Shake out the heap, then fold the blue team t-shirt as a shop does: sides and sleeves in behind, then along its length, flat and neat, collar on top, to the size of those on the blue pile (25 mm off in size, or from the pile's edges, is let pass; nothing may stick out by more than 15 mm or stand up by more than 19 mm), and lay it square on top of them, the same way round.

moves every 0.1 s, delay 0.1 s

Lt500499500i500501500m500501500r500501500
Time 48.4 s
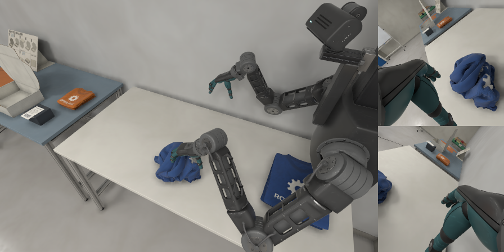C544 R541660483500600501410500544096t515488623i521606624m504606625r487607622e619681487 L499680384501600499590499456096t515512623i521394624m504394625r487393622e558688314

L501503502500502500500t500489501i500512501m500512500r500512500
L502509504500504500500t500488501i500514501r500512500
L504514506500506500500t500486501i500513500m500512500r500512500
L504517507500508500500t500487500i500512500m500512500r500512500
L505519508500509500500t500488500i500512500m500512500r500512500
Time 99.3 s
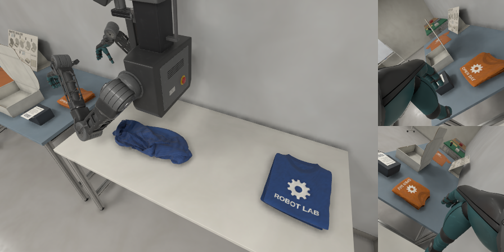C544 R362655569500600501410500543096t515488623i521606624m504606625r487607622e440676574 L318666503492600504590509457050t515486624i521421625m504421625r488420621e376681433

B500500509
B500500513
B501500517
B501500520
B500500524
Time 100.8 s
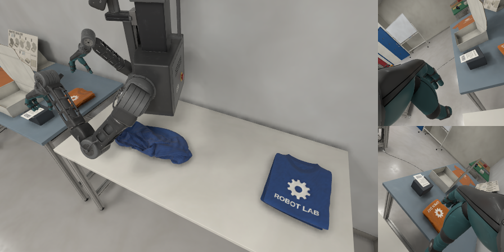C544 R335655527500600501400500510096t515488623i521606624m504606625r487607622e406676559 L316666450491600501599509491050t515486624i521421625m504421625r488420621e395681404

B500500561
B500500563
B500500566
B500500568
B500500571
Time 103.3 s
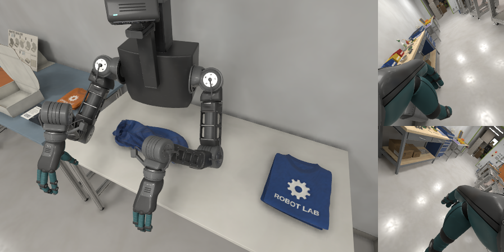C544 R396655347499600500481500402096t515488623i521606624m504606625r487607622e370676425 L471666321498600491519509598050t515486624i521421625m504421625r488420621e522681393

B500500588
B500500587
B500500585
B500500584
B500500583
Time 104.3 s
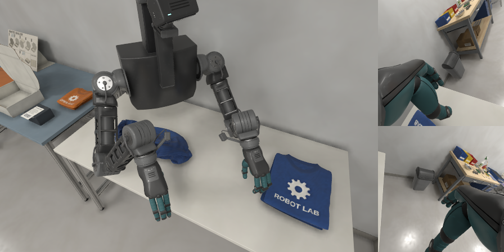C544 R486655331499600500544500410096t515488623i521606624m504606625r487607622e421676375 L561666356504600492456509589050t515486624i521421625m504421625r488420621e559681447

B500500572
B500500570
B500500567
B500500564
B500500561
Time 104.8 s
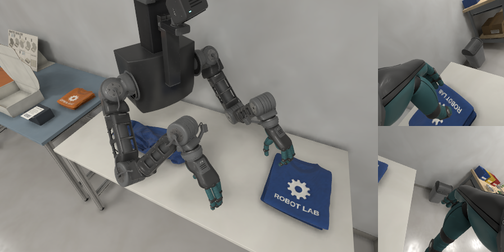C544 R521655341499600500565500424096t515488623i521606624m504606625r487607622e447676368 L588666384506600493435509575050t515486624i521421625m504421625r488420621e562681472

B500500559
B500500556
B500500553
B500500549
B500500546
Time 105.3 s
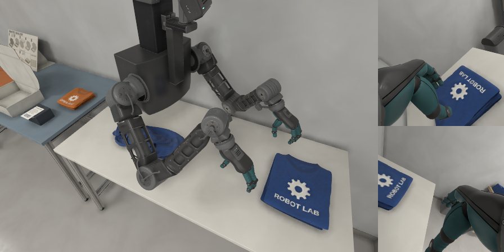C544 R546655355499600499579500439096t515488623i521606624m504606625r487607622e468676366 L603666410507600494421509561050t515486624i521421625m504421625r488420621e560681491

B500500543
B500500540
B500500536
B500500532
B500500529
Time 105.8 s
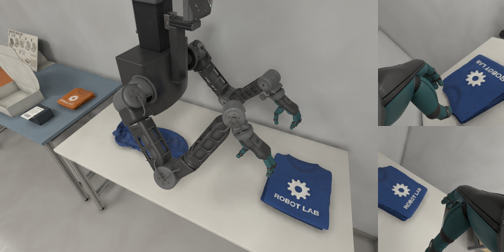C544 R562655368500600499587500451096t515488623i521606624m504606625r487607622e483676368 L610666431508600496413509549050t515486624i521421625m504421625r488420621e556681505

B500500525
B500500522
B500500518
B500500514
B500500510
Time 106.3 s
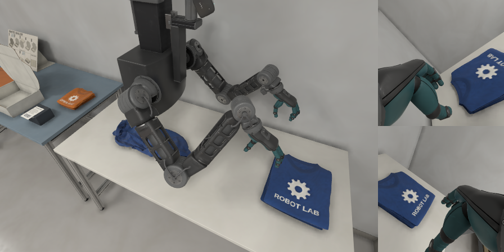C544 R569655375500600499591500458096t515488623i521606624m504606625r487607622e491676369 L613666442508600496410509542050t515486624i521421625m504421625r488420621e553681512

B500500507
hold
hold
hold
B499500500
B495500500
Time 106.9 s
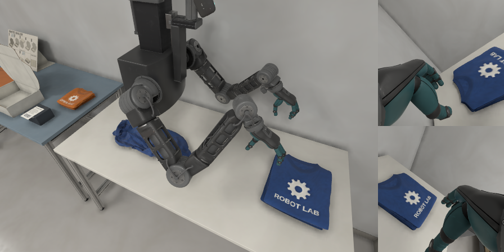C544 R570655377500600499591500459096t515488623i521606624m504606625r487607622e492676370 L613666444508600496409509541050t515486624i521421625m504421625r488420621e553681513

B488500500
B480501500
B473501500
B467501499
B462501499
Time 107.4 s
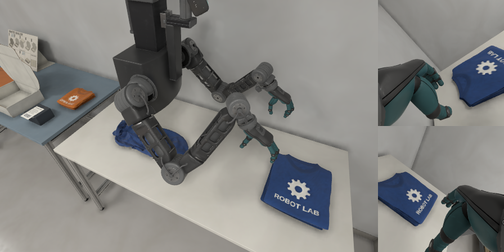C544 R562655381500600499591500459096t515488623i521606624m504606625r487607622e482676375 L605665448508600497409509541050t515486624i521421625m504421625r488420621e543681517

B456501499
B450502499
B445502499
B441502499
B437502498
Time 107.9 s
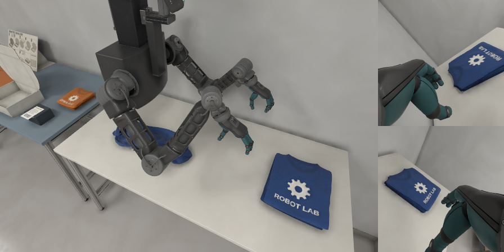C544 R539655392500600499591500459096t515488623i521606624m504606625r487607622e458676386 L582666459508600497409509541050t515486624i521421625m504421625r488420621e518681529

B433502498
B431502498
B429502499
B427501499
B426501498
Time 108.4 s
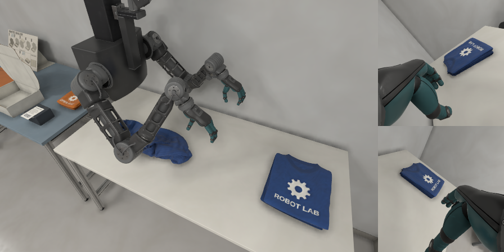C544 R509655405500600499591500458096t515488623i521606624m504606625r487607622e431676399 L552666472508600496410509542050t515486624i521421625m504421625r488420621e492681541

B425502498
B426502498
B427502498
B429501498
B431501499
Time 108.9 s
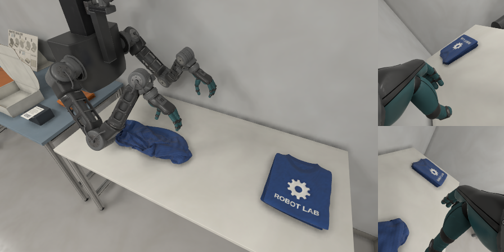C544 R469655423500600499590500457096t515488623i521606624m504606625r487607622e387676419 L513666490508600496410509542050t515486624i521421625m504421625r488420621e450681561

B434501499
B437501499
B441501499
B446501499
B452500498
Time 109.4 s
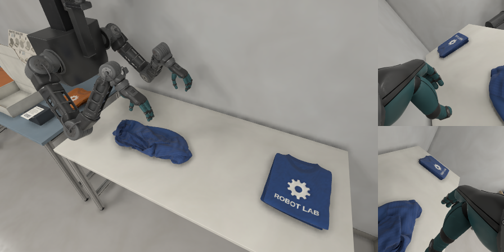C544 R438655438500600499590500457096t515488623i521606624m504606625r487607622e358676434 L482666504508600496410509543050t515486624i521421625m504421625r488420621e421681575

B457500499
B462501499
B469501499
B475500499
B482500500
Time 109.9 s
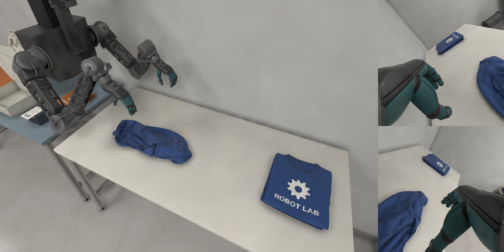C544 R419655447500600499590500457096t515488623i521606624m504606625r487607622e340676442 L463666513508600496410509543050t515486624i521421625m504421625r488420621e404681583

B489500500
hold
hold
hold
hold
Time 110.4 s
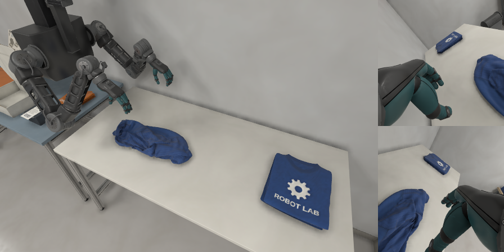C544 R416655448500600499590500456096t515488623i521606624m504606625r487607622e338676443 L460666514508600496410509543050t515486624i521421625m504421625r488420621e402681584

hold
hold
hold
L497505496500504500500t500496500i500504500m500504500r500504500e503499507
L492510491501507500500t500490500i500505500m500502500e505498513
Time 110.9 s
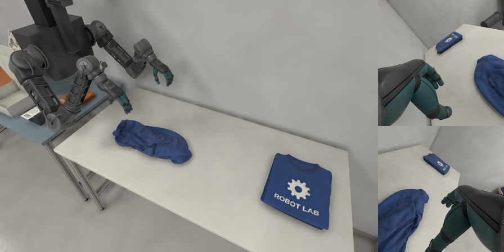C544 R416655448500600499590500456096t515488623i521606624m504606625r487607622e338676443 L460666514508600496410509543050t515486624i521421625m504421625r488420621e402681584

L490513488501509500500t500497500i500503500m500503500e501500510
L489515487500511501500t500490498i500506499m500503499e496504505
L487518484500513501500t500502500i500499500m500501500
L486519483501514501500i500499500
L485520482501515501500
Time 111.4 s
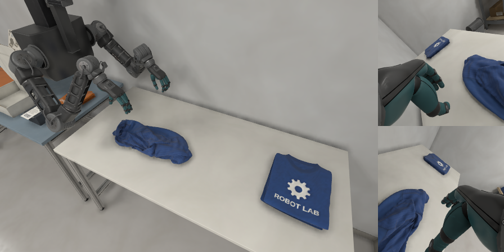C544 R416655448500600499590500457096t515488623i521606624m504606625r487607622e338676443 L454674507507600496421508561038t515478624i521426625m504425625r488424621e401682588

L484521481501516500500i500499500
L483522480501517500500
L482524479501517501500
L482524478501517501500
L482524478501518501500e502499501
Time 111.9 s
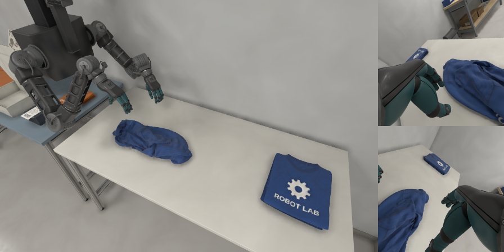C544 R416655448500600499590500457096t515488623i521606624m504606625r487607622e338676443 L445686496504600497442505582042t515481624i521425625m504424625r488424621e398685588

L482523478501518501500e508495504
L484523480501517501500e506496500
L484523480501517501500
L483522479501516501500
L484521480501515500500e506493495
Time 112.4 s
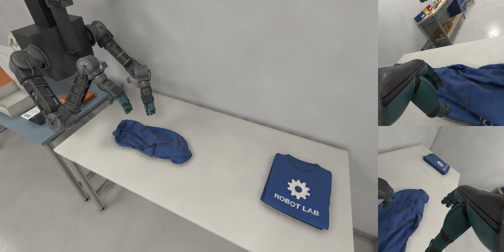C544 R416655448500600499590500457096t515488623i521606624m504606625r487607622e338676443 L436698485502600498471502596042t515481624i521425625m504424625r488424621e400683586

L485520483501514500500e509491497
L488518486501513501500e506494495
L487516486500512501500e505494493
L489513486500510501500e507492494
L492512490500508501500e505494494
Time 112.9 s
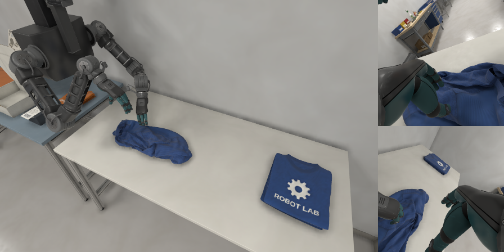C544 R416655448500600499590500457096t515488623i521606624m504606625r487607622e338676443 L428708476501600500495500600042t515481624i521425625m504424625r488424621e403679583

L495514494500505500500
L497516496500502500500
L498520497
L499523497
L499525497
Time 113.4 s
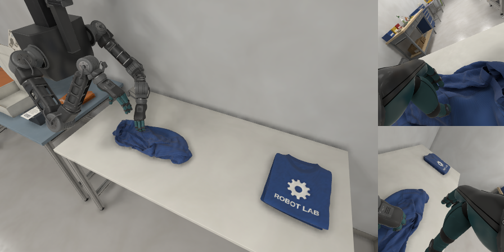C544 R416655448500600499590500456096t515488623i521606624m504606625r487607622e338676443 L427716473500600500501500600042t515481624i521425625m504424625r488424621e403680582

L498524497
L498521497
L499517498
L500509499
L500503499
